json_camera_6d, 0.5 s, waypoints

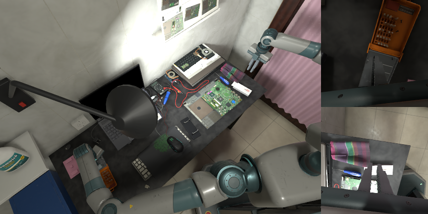R 590 -249 1214, 5 47 88, 64 66 -39, 13. L -352 338 1106, 5 47 88, -51 77 -38, 4. Base. Camera 1131, -5 -47 -88
{"right": {"position": [0.590, -0.249, 1.214], "rotation": [0.769, -0.581, 0.265, 0.637, 0.664, -0.391], "gripper": 0.013}, "left": {"position": [-0.352, 0.338, 1.106], "rotation": [0.856, 0.432, -0.283, -0.513, 0.769, -0.381], "gripper": 0.004}, "base": [0.000, 0.000, 0.000]}

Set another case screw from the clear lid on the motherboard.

{"right": {"position": [0.590, -0.249, 1.213], "rotation": [0.769, -0.581, 0.267, 0.637, 0.665, -0.390], "gripper": 0.013}, "left": {"position": [-0.360, 0.329, 1.089], "rotation": [0.993, 0.064, -0.096, -0.101, 0.880, -0.463], "gripper": 0.005}, "base": [0.000, 0.000, 0.000]}
